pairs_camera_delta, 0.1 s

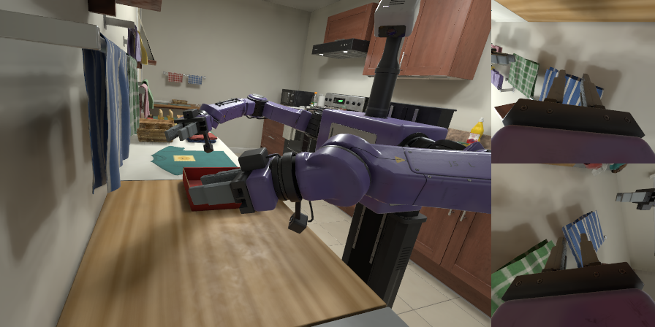R -183 -76 669, -29 39 -87, 95 -1 -32, 29. L -66 41 409, -91 16 37, -30 37 -88, 31. Base. Camera 393, 11 -95 -30

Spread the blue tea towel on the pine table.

R: position x=-9 y=+1 z=-25 rotation rx=-1.6 ry=+1.5 rz=+6.5 | L: position x=-8 y=+2 z=-49 rotation rx=+0.2 ry=+0.3 rz=+9.1 | base forward=+0 left=+0 turn_left=+0.0
